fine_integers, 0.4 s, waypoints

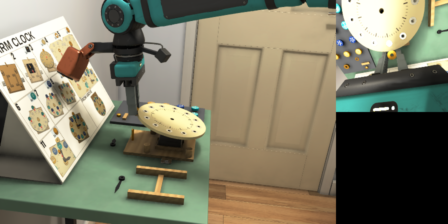R 693 -307 96, -11 1 -99, 8 100 0, 22. Camera 602 520 439, 1 -92 -39, -100 -3 6
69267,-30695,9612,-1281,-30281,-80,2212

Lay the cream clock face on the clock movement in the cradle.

69230,-30632,9078,-1279,-30217,-50,0
